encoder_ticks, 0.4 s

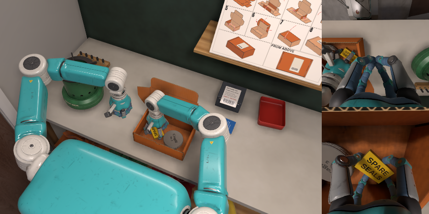R joints 93 10 -93 68 97 -72 31, 453 44 877, -1 -1 -100, 73 68 -1, 71, tips 0 -43 123, 29 0 123, 0 41 123, -30 0 123. L joints 88 57 -74 117 97 -87 31, 393 173 1010, 1 0 -100, -68 73 0, 5, tips 0 9 122, 6 0 122, 0 -9 122, -6 0 122. Torso joints 456. Base. Camera -163 -227 1945, 56 23 -80, 39 -92 1
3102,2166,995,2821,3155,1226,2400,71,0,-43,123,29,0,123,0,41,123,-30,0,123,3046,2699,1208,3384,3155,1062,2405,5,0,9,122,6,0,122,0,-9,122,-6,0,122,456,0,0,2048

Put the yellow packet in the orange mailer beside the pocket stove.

3100,2165,995,2819,3153,1227,2399,85,0,-51,123,42,0,123,0,51,123,-42,0,123,3046,2699,1208,3383,3155,1062,2405,0,0,8,122,4,0,121,0,-6,121,-4,0,121,456,0,0,2048
